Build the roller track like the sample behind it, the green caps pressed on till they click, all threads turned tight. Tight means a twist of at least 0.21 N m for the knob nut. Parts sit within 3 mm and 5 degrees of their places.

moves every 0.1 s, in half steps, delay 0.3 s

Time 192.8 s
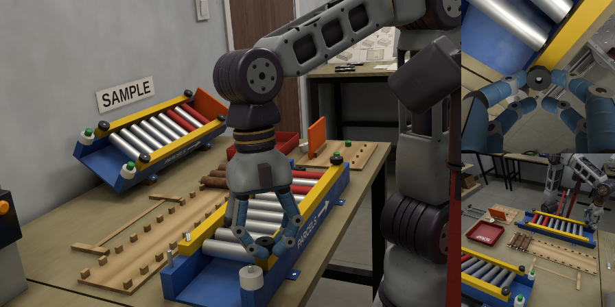C518 R505586404501600491599499510023t518481647i518521647m482511643r482491643e584505457

R487500509501614502500i502490497m500502501
R489500512501616502500i502489497
R493500514500616500500i502489497
R496500515500616500500t500506498i502489497
R498500516500616500500t500505498i502490497m500502500r500498500
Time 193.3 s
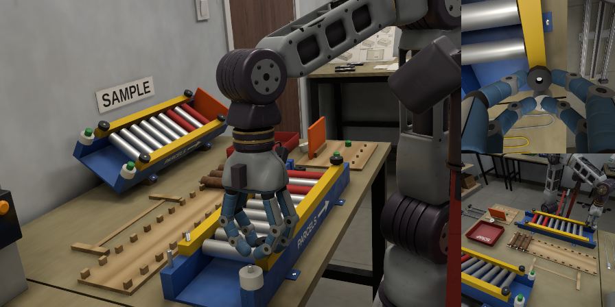C518 R501586406493600494571500429024t518481647i518521647m482512644r482490644e585505457

R500500514500616500500i502491498r500498501
R505500514500616500500t500504499i502491498m500502501r500498501
R507500514500616500500t500506498i502489497m500499500r500501500
R511500512500616500500t500507498i502488496m500498500r500503499
R512500511500616500500i502488496m500498499r500502499
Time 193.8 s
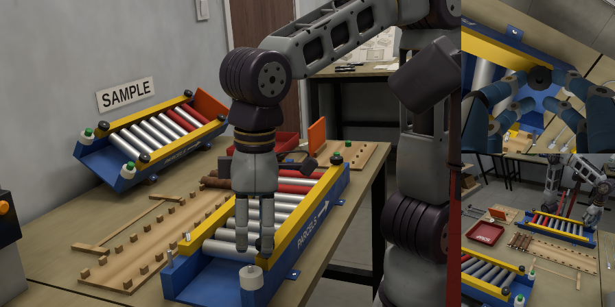C518 R501586410491600502477500403024t518481647i518522647m482513644r482488645e585504457

R514500507500616500500t500506498i502489497m500500499r500500499
R515500504500616500500t500505498i502491497m500502500r500498500
R516500502500618500500i502491497m500503501r500497501
R515502497500618500500i502490497m500501501r500499501
R514500495500616500500t500508498i502487496m500497500r500502500
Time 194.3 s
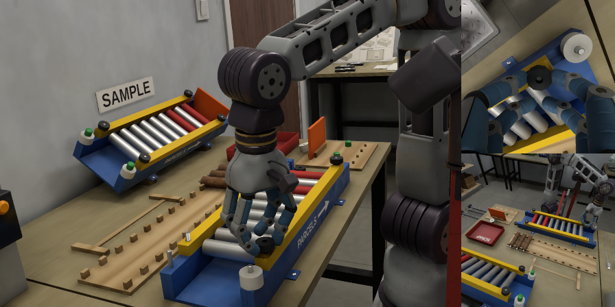C518 R504586413497600509405500468024t518481647i518521647m482512644r482489644e584505456

R513500494500616500500t500509497i502485495m500495498r500505498
R512500489499616498500i502486495
R508500487499616498500t500508497i502488496m500499499r500501499
R505500487500616500500t500506498i502490497m500503501r500498501
R504500485500616500500i502491497r500496501
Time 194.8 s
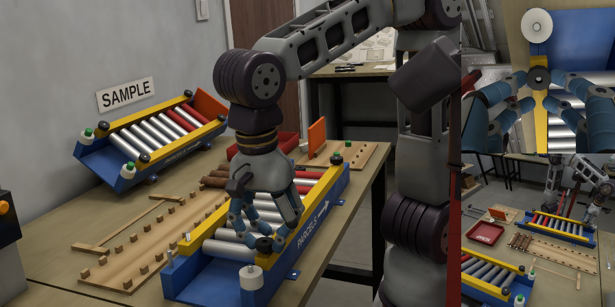C518 R508586411506600508424500565023t518481647i518521647m482511644r482491643e583505455

R502500484500616500500i502491497r500497501
R497500485500614500500i502490497
R494500487500604500500t500507498i502488497m500499500r500501500
R493500490500590500500t500508497i502487496m500497499r500503499
R494500492500568500500i502487496
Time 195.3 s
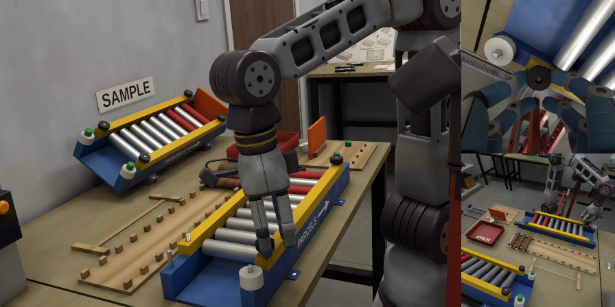C518 R509586408510600498515500599024t518481647i518521647m482513644r482488644e583505456

R497500495500546500500t500506498i502490497m500499500r500501500
R500500500500510500500t500502499i501497499m500501500r500499500
R504498507500478500500t500499500i500501500m500502501r500498501
R507498510500446500500m500503500r500497500
R507496510500422500500t500499500i500502500
